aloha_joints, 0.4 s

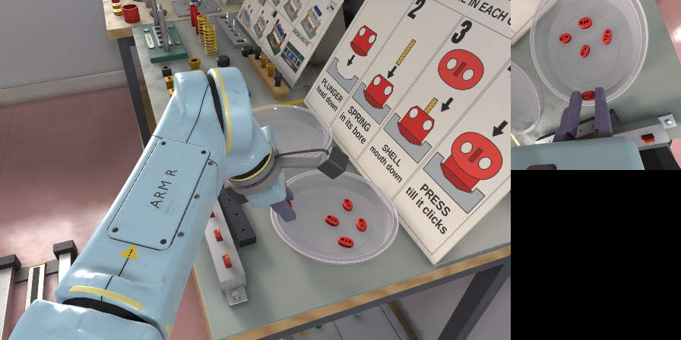R joints 48 93 95 107 95 -98 107, 646 -17 49, 45 1 -89, -27 -95 -14, 21. Torso joints 498. Base. Camera 499 -358 445, 22 72 -66, 95 -31 -2
[0.835, 1.625, 1.655, 1.869, 1.665, -1.704, 1.870, 0.29, 0.498, 0.000, 0.000, 0.000]

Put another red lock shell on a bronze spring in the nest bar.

[0.848, 1.668, 1.623, 2.142, 1.336, -1.735, 2.063, 0.24, 0.498, 0.000, 0.000, 0.000]
